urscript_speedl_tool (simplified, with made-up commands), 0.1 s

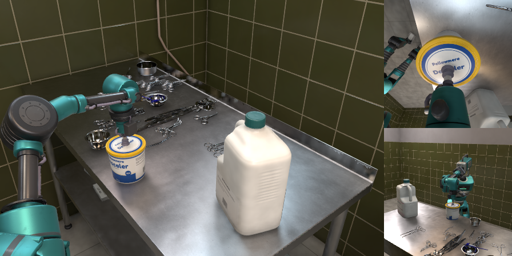R -194 570 869, 0 100 1, 64 -1 77, 40. Camera 672, 0 50 86, 100 0 0

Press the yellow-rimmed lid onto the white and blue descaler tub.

speedl(in_tool([0.008, -0.003, -0.010, 0.00, 0.00, 0.00]), a=5)
rq_move(0)
